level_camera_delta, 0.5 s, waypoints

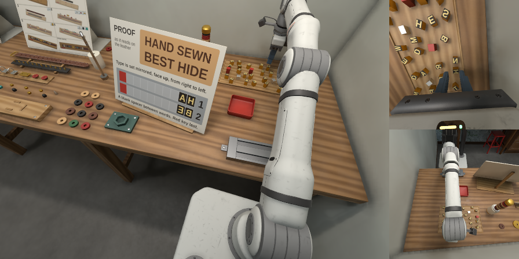R 357 475 726, 0 100 0, 36 0 93, 26. Base. Camera 541, 0 83 56, 100 0 0

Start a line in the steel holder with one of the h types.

R504539503508499498500
